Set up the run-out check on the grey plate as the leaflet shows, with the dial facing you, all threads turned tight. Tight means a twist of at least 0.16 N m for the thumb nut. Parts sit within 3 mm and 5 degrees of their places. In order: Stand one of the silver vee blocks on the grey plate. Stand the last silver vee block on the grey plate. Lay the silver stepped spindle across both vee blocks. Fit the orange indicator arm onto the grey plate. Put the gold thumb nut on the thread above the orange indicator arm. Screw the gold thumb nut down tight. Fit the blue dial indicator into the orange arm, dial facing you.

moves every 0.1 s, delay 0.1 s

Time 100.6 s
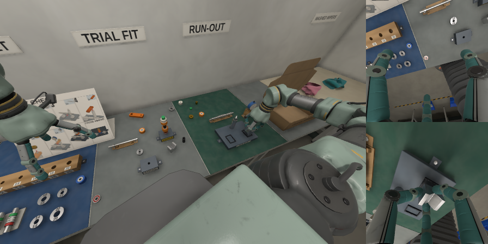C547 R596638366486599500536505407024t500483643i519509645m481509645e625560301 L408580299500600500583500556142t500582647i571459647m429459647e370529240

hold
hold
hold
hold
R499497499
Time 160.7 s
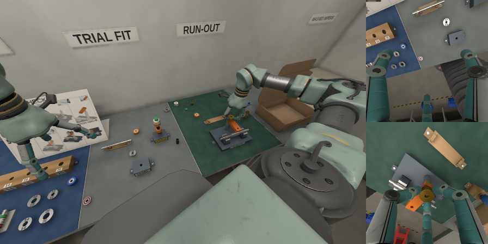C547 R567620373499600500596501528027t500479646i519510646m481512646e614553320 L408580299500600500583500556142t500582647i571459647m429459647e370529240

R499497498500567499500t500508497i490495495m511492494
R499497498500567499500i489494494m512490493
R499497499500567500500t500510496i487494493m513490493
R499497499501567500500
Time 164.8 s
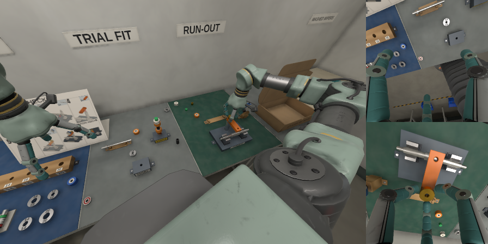C547 R567620373500600500404500471040t500472646i524514647m476514647e614553320 L408581299500600500583500556142t500582647i571459647m429459647e370529240

R499498498501434500500
R500498498501435500500
R500498499500435500500
R500499499500435500500
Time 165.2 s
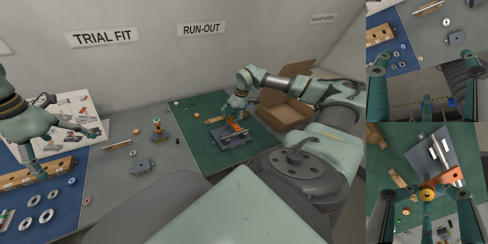C547 R567620373500600500453500412040t500472646i524514647m476514647e614553320 L408581299500600500583500556142t500582647i571459647m429459647e370529240

R500499499500434500500
R500498498500434500500
R500498498500434500500
R500498498501434500500
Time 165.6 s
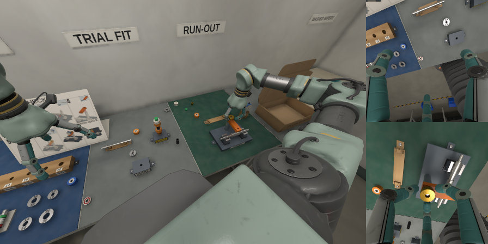C547 R567620373500600500530500404040t500472646i524514647m476514647e614553320 L408581299500600500583500556142t500582647i571459647m429459647e370529240

R500499499501434500500
R500498499501434500500
R499498499500434500500
R499498499500434500500
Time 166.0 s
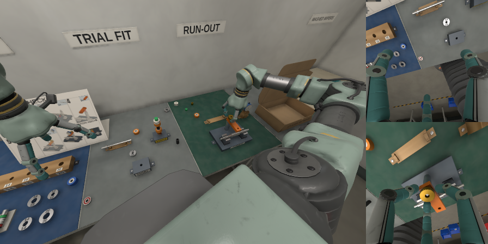C547 R567620373500600500589500454040t500472646i524514647m476514647e614553320 L408581299500600500583500556142t500582647i571459647m429459647e370529240

R499499498500435500500
R500499498500435500500
R500498498500434500500
R500498499500434500500
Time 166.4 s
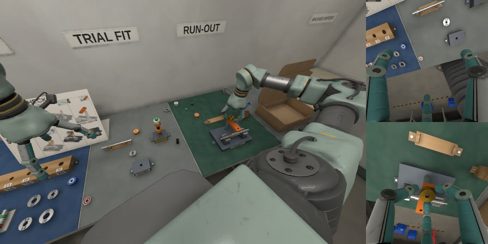C547 R567620373500600500595500530040t500472646i524514647m476514647e614553320 L408581299500600500583500556142t500582647i571459647m429459647e370529240

R500498499501434500500
R500499499501446500500
R500498498500467500500
hold
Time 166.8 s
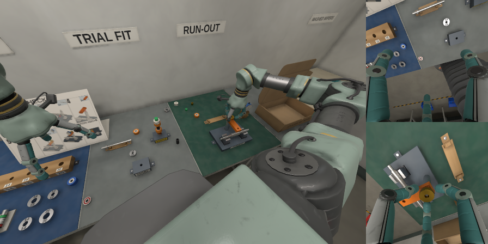C547 R567620373500600500552500586040t500472646i524514647m476514647e614553320 L408581299500600500583500556142t500582647i571459647m429459647e371529240

R500498499500497500500
hold
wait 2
Rt500508500i492496500m508495500
Rt500512500i489494500m511494500
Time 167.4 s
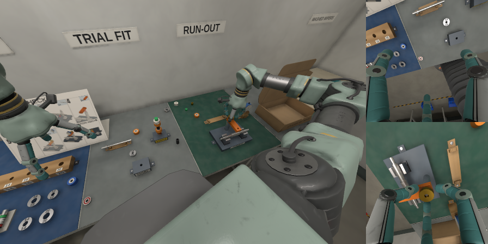C547 R567620373500600500546500589040t500472646i524514647m476514647e614553320 L408581299500600500583500556142t500582647i571459647m429459647e370529240

Rt500511500m510494500
Rt500502498i496498497m504498497
Rt500506496i492495494m509494494
Rt500510493i486492490m514491490
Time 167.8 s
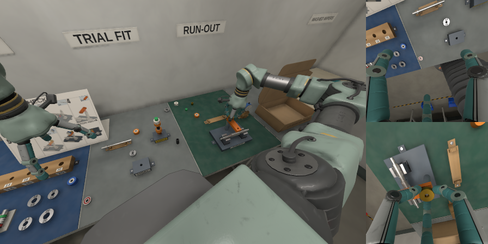C547 R567620373500600500546500589028t500478647i518511647m481512648e614553320 L408581299500600500583500556142t500582647i571459647m429459647e371529240

R499498498500512500500t500511495i487492493m514491492
R499498498500533500500i488493494m513492493
R499497498500553500500
R499497498500563500500t500506497i492497497m507493496
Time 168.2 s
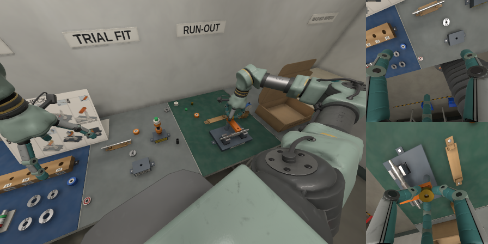C547 R567621373500600500565500576026t500478646i518509646m482512646e614553320 L408581299500600500583500556142t500582647i571459647m429459647e370529240

R499497498500566500500
R499497498500567500500t500507497i491496496m508492495
R499498498500567500500t500508497i490495495m510491495
R499497498500567500500t500509497i488494494m512490494
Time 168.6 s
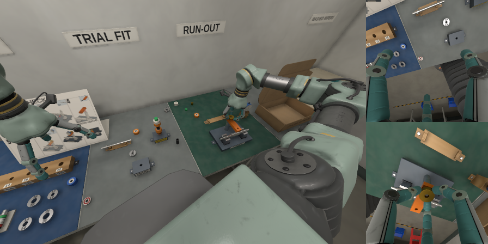C547 R567621373500600500600500508027t500478645i518510646m481512646e614553320 L408580299500600500583500556142t500582647i571459647m429459647e370529240

R499497498500567500500t500509496m512489493
R499497498500567500500i487493494
R499497499500567500500
R499497499500567500500
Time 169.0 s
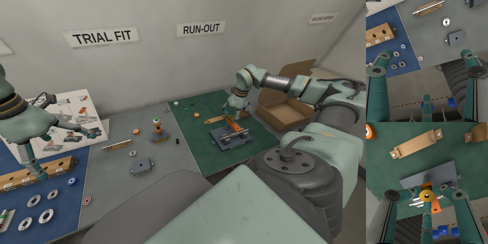C547 R567621373500600500575500434026t500479646i518510646m482512646e614553320 L408580299500600500583500556142t500582647i571459647m429459647e370529240

R499497499500567500500
R499497499500567500500
R499497499501567500500
R499497499501567500500
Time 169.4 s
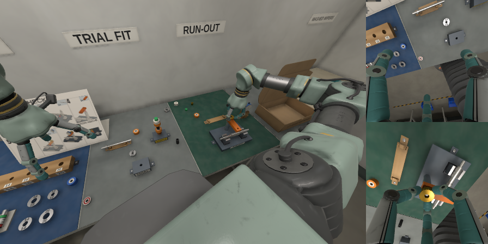C547 R567621373500600499505499400026t500478645i518510646m482512646e614553320 L408580299500600500583500556142t500582647i571459647m429459647e370529240

R499497499500567500500
R499497499500567500500
R499497500500567500500t500510496i487494494m510489494
R499497500500567500500
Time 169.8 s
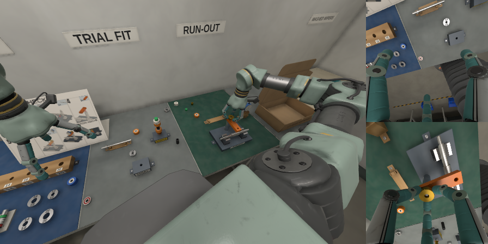C547 R567621373500600500432500427026t500478646i518510646m482511646e614553320 L408581299500600500583500556142t500582647i571459647m429459647e370529240

R499497499500567500500
R499497499500567500500
R499497499501567500500
R500497500501567500500
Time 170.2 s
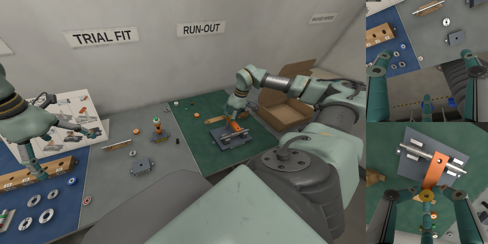C547 R567621373500600500400500498026t500478646i518510646m482510646e614553320 L408581299500600500583500556142t500582647i571459647m429459647e370529240

R500497499500567500500
R500497499500567500500
R500497499500555500500
R500497499500534500500t500507497i492498497m506492496
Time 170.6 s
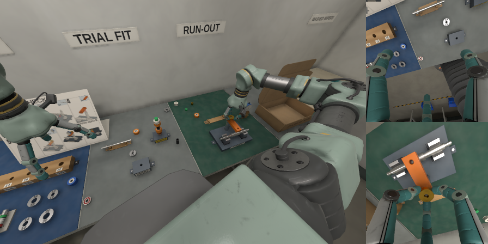C547 R567621373500600500429500570026t500478646i518510646m481510646e614553320 L408581299500600500583500556142t500582647i571459647m429459647e370529240

hold
hold
Ri493497497m507493496
hold
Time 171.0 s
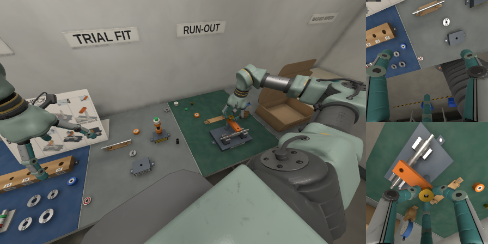C547 R567621373500600500444500583027t500477646i517511646m480509646e614553320 L408581299500600500583500556142t500582647i571459647m429459647e370529240

Rt500504498i497498498m504497498
R500497499501498500500t500500501i499500500m501500500
R500498499501495500500t500499500i501501500m499501500
R500498498500493500500t500497500i502502500m497501500
R500499498500481500500t500497499i503502500m496502500
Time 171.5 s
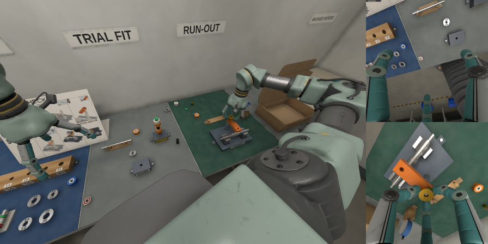C547 R567620373500600500441500580031t500475646i519512646m479510646e614553320 L408581299500600500583500556142t500582647i571459647m429459647e370529240

R500499498500463500500
R500499498500446500500i504502500
R500499498500437500500m499502500
R500499498500435500500t500499501i503501500m499502500
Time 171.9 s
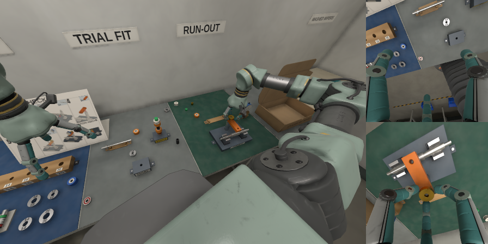C547 R567621373500600500408500539038t500473646i523514646m476512646e614553320 L408581299500600500583500556142t500582647i571459647m429459647e370529240

R499499499501434500500
R499498499501434500500
R500498499501434500500
R500498498500434499500
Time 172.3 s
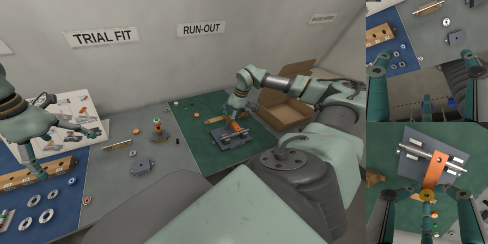C547 R567621373499600500408500462040t500472647i524514646m475514646e614553320 L408581299500600500583500556142t500582647i571459647m429459647e370529240

R500498498500434499500
R500498498500434500500
R500499499500434500500
R500499499501434500500
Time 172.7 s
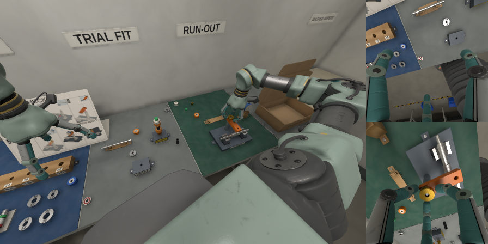C547 R567621373500600500462500407040t500472647i524514646m475514646e614553320 L408581299500600500583500556142t500582647i571459647m429459647e371529240

R500499498501434500500
R500498498500435500500
R500498498500435500500
R499498499500434500500
